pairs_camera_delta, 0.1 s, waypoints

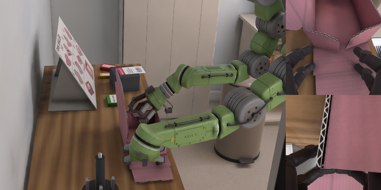R -44 78 1672, -80 58 14, 21 49 -84, 6, tips 19 -14 132, 18 9 127, -18 9 127, -18 -2 127. L -1 202 1455, -6 32 95, 100 1 6, 74, tips 18 44 147, 18 -45 147, -18 -44 146, -18 50 147. Base. Camera 866, 3 -89 -45

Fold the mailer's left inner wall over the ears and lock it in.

R: position x=+2 y=+3 z=+5 rotation rx=+1.6 ry=+1.5 rz=+0.5 grip=-6 thumb thumb_x=+0 thumb_y=+11 thumb_z=-6 index index_x=+0 index_y=-2 index_z=-1 middle middle_x=+0 middle_y=-8 middle_z=-1 ring ring_x=+0 ring_y=+1 ring_z=-1 | L: position x=+5 y=-3 z=+1 rotation rx=-0.4 ry=-0.4 rz=-0.2 grip=-1 thumb thumb_x=+0 thumb_y=+0 thumb_z=+0 index index_x=+0 index_y=+2 index_z=-1 middle middle_x=+0 middle_y=+2 middle_z=-2 ring ring_x=+0 ring_y=-3 ring_z=+0 | base forward=+0 left=+0 turn_left=+0.0
